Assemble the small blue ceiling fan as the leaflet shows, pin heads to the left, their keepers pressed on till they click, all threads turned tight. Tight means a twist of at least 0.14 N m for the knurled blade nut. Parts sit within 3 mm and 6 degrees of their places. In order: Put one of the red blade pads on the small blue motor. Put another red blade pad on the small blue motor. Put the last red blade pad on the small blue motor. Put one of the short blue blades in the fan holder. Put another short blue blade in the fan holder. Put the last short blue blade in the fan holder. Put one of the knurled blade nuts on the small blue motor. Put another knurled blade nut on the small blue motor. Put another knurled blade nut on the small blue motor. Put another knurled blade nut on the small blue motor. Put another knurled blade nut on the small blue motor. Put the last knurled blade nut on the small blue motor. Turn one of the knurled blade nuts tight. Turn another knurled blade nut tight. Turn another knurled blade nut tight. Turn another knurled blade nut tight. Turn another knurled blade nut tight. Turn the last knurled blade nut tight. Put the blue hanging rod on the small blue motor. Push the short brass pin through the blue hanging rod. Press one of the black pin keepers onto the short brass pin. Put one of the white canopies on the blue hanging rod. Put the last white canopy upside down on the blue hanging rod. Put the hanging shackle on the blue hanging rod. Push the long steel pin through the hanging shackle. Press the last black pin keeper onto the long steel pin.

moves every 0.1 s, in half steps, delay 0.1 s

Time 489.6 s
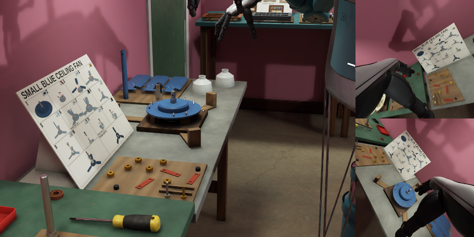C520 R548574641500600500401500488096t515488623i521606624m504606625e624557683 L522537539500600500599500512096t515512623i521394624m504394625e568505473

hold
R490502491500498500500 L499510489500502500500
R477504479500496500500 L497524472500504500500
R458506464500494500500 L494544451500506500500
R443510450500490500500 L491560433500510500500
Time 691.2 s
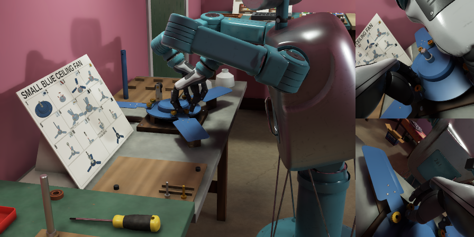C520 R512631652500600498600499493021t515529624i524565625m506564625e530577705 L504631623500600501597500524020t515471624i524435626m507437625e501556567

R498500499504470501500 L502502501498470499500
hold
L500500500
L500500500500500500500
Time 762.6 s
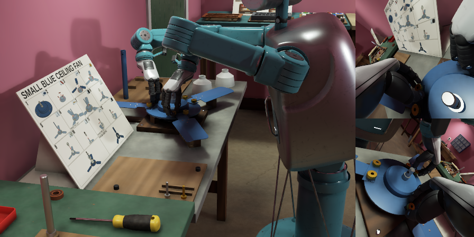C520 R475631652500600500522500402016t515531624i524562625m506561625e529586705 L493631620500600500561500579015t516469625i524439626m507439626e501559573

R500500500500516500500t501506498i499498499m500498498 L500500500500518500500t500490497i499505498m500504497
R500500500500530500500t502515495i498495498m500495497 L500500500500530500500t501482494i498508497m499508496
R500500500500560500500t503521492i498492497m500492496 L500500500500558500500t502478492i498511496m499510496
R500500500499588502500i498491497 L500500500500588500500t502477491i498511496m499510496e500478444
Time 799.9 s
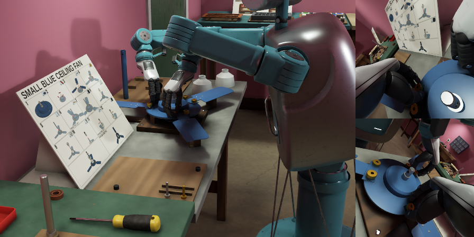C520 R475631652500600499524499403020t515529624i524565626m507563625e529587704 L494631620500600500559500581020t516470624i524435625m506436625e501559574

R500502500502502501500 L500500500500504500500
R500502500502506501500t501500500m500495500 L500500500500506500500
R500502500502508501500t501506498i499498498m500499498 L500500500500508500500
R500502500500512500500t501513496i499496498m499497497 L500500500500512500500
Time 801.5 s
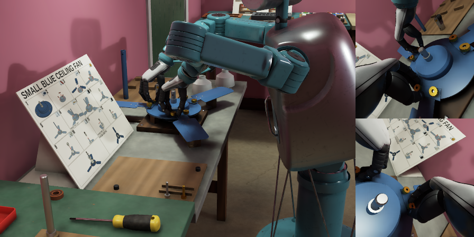C520 R475631652501600500400501490009t512534623i524558624m505560624e536578718 L494631620500600499570499429020t516470624i524435625m506436625e505557534

R498500501500578500500t507517495m500492497 L498500499502576499500
R498498501502572499500t507517494 L498498499500570500500
R498500501502568499500e474494443 L496498501500564500500t499501500e499516487
R498500501502564501500 L497500503502560501500e488554482
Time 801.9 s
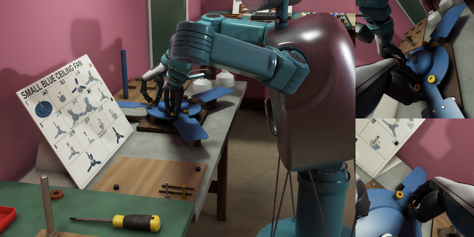C520 R475631652500600500407500537009t511534623i524557625m506560625e530578707 L494631620500600499531499405020t516470624i524435625m506436625e507557530

R499500502502564501500t508515495m500492497 L500502500500562500500e482582483
R499500504500574500500e479498439 L498502499500574500500e478598498
R501500504500586500500e481478425 L500500500500588500500m501498500e476592521
R501500502501568498500t510515495i498495498e486470434 L502502501500570500500m501497501
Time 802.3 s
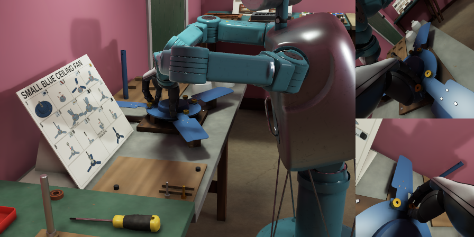C520 R475631651500600500437500578010t510534623i524557624m506560625e526576693 L493631620500600500481500402020t515471624i524435625m506438625e503575529

R501500502501534498500 L504502501500534500500m501496501
R503500503500510500500t512514495m500492496
L502502501498502499500m500496501
Rt511516495i498492497m500494497
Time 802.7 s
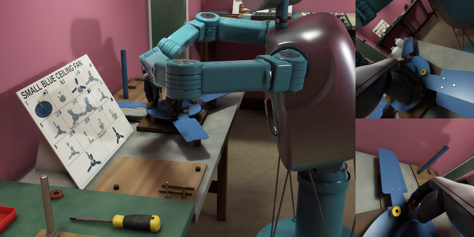C520 R475631652500600500457500590010t512533623i524559625m506559624e525574690 L494631620500600501459501409020t515471624i524435625m507437625e502578531

Rt510517495i498491497
R498500499500498500500t505508498i499495499m500497499 Lt500499500m500498501
R498500499500496500500t500499500i501500500m500501500 L499502502498496501500
R498500499498488499500i500501500 L499504502498486501500
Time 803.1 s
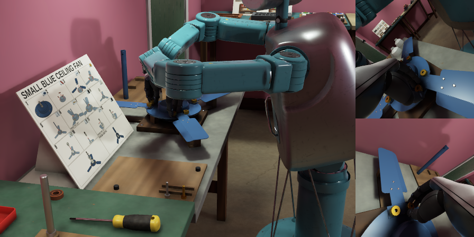C520 R475631652500600501456499590012t511533624i524559625m506559624e525574690 L494631620500600500459500409020t515471624i524435625m507437625e502578531

R498500499498476499500t501499500i500502500m500502500 L499504502500476500500
R498500499500456500500t501498500i499502500 L498504499500458500500m499497501
R498502499501436498500 L496504501498434501500
R500502500501426498500e521486561 L498504501498422499500
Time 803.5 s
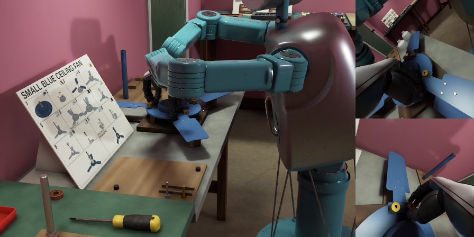C520 R475631652500600500431500572016t512530624i523562625m506561624e527573697 L494631620500600500489500401019t515471624i524435625m506437625e504574527

R500500500500424500500 L501502502500424500500m499495502
R500500500498424499500t501500500i500501500m500501500 L502500501500424500500e503488495
R500500500498422499500 L500500500500420500500m500497501
R499500502500434500500e527502553 L498498501500432500500m501501499
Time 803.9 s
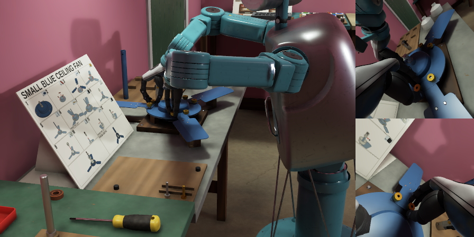C520 R475631652500600500403500523017t512530624i523563625m506562624e533572711 L494632620500600500545500411022t515470624i524435625m506433627e505571526

R499500502500466500500 L499498502502464501500m501502499
R500500500 Lm500502499
R501502498498500499500t501500500i500501500m500501500
Lm500501500
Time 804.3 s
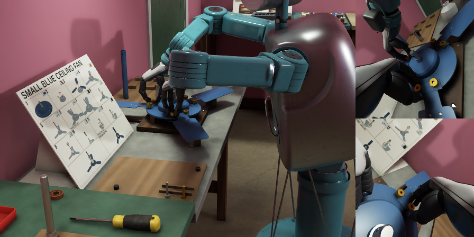C520 R475631652500600500400500508018t513530624i523563625m506563624e534572714 L494631620500600501558501419020t515470624i524435625m506435625e504570527

hold
Rt502504501i500495500m500497501 Lt500496500i500504500m500505500
Lm500505500
Rt502499500m500496500 Lt500496500i500504500m500505500
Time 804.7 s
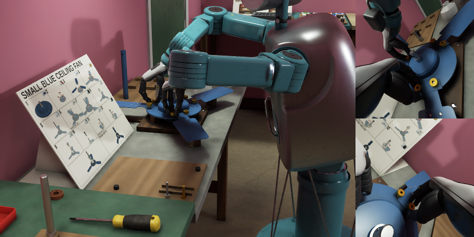C520 R475631652500600500400500508015t514531625i524561626m506561625e535572714 L494631620500600500558500419015t515469624i524438625m506438626e504570527

Rt502505498i500498499m500499499 Lt500497499i500501500m500502499
Rt502514495i499495497m500496497 Lt501486495i499505498m500507496
Rt502522492i498491496m499493496 Lt502477491i498510496m499511494
Rt503526490i498488495m499490495 Lt503476490i498510496m499512494
L499500502500502500500t502476490i499510496
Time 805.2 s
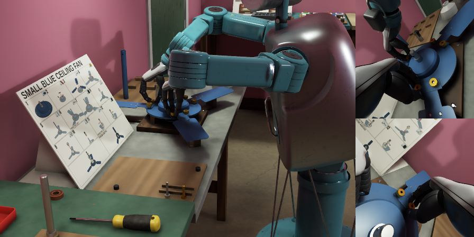C520 R475631652500600500400500508011t513534623i523560625m506560624e535572714 L494631620500600500558500419011t516466623i523441624m506440625e504571527

R498498499500504500500i498487495m500490495 L498500501500504500500t502476490m500512494
R498498501500512500500t505525490i498488496 L498500501500510500500
R498498499500526500500 L500500500498526499500
R498498499500550500500t505524490m499490496 L500500500498552499500
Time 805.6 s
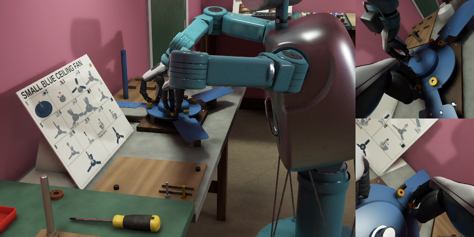C520 R475631652500600500402500517010t512534623i524559625m507560624e533572712 L494631620500600500550500413010t517466624i524441624m506440624e505571527

R498498499500570500500t506523491i498489496e474494443 L500500500500570500500t500480492i498508497m499510496
R498498499500578500500t507522492i498491497m499491496 L498500499502576501500t498485494i498505498m500507497
R499498502502580501500t508521492 L498500501502578501500t496483494i498506498m500508497e492540508
R499500502502586501500t508519493i498493497m500492496 L499500502500586500500t495481492i498509497m500508496
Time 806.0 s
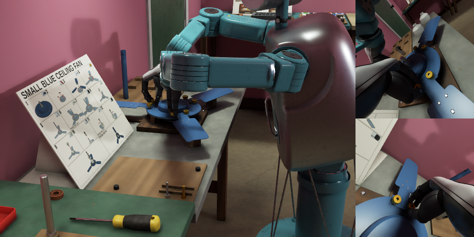C520 R475631652500600499424501565009t511534623i524557624m506560624e528572700 L493631620500600500499500400010t519465623i524439625m506442624e505574526

R499500502502586501500t508518494i498494498 L503500503500588500500t496478491i498511496m500508496
R501500502502556501500t509517494i498495498 L505498503500558500500t495480492i498512496m500507497
Rt511516495 L506498502500524500500t494479492m500505498
R503498503500504500500t513516495i498497499 L506498502500506500500t492479491
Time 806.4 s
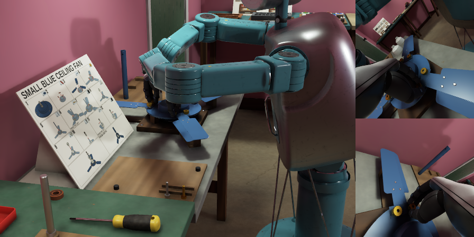C520 R475631651500600500456500590009t508535623i524556624m507562625e525575689 L493632620500600500459500409008t522464623i524439625m505445623e502580531

Rt514516495 Lt491480492m501503498
Rt511512497i499497499m499492497 Lt495486495i499509497m500502499
R503500505500498500500t503504499i500499499m500497499 L506498502500498500500t497495498i500503499m500501499
R503500505500494500500t499500500i500500499m500501500 L506498502498494499500t500501500i500499500m500499500
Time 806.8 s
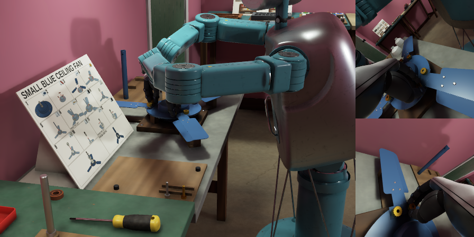C520 R475631651500600500456500590010t508534623i524556624m507562625e525575690 L493631620500600501460501408008t522465623i524439625m505445623e502580531

R503500503501484498500t500499500i500501500 L506500502498484501500i500498500m500498500
R503500503501470498500t501498500i500502500m500502500e506486524 L506500502499472502500t499501500i500498500m500497500
R501500502500448500500i500502500m500502500 L504500499500450500500t499501500i500498500e511476474
R502500501500428500500m500501500 L504500499498432499500i499500500m500498500
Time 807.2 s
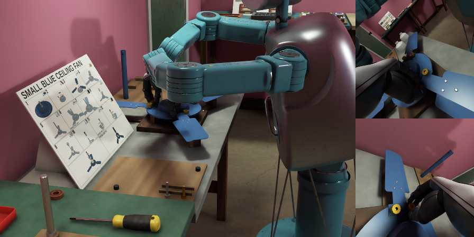C520 R475631652500600500438500578015t508531623i525559624m507564625e527573695 L493632620500600500481500402014t522468624i524436625m505442623e503578528

R502500501500420500500i499501500m500499500 L502500499500422500500t500499499i500501500e516454479
R502498501500420500500t500500499m500499500 L502500499500422500500i500501500m500499500e510468492
R502500501500420500500 L502500501500422500500e499506502
R500502500498416499500i500499500 L502502501500416500500e489538510
